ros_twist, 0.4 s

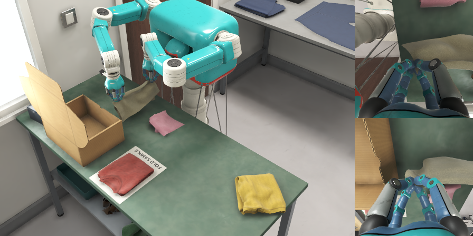R 488 -1 146, 0 0 -100, -74 67 0, 0, tips 0 -8 124, 9 0 123, 0 6 123, -5 0 121. L 273 -12 145, 0 -1 -100, 68 74 0, 0, tips 0 9 122, 4 0 124, 0 -4 125, -6 0 122. Base. Camera 1237 1293 1257, -50 -58 -64, -74 67 -3

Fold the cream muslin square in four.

right_twist: {linear: {x: -0.004, y: 0.059, z: 0.026}, angular: {x: 0.00, y: 0.00, z: 0.03}}
right_gripper: {position: 0.000}
right_thumb: {thumb_x: 0.000, thumb_y: 0.000, thumb_z: 0.000}
right_index: {index_x: 0.000, index_y: 0.000, index_z: 0.000}
right_middle: {middle_x: 0.000, middle_y: 0.000, middle_z: 0.000}
right_ring: {ring_x: 0.000, ring_y: 0.000, ring_z: 0.000}
left_twist: {linear: {x: -0.005, y: 0.049, z: 0.030}, angular: {x: 0.00, y: 0.00, z: 0.03}}
left_gripper: {position: 0.000}
left_thumb: {thumb_x: 0.000, thumb_y: 0.000, thumb_z: 0.000}
left_index: {index_x: 0.000, index_y: 0.000, index_z: 0.000}
left_middle: {middle_x: 0.000, middle_y: 0.000, middle_z: 0.000}
left_ring: {ring_x: 0.000, ring_y: 0.000, ring_z: 0.000}
cmd_vel: {linear: {x: 0.000, y: 0.000}, angular: {z: 0.000}}
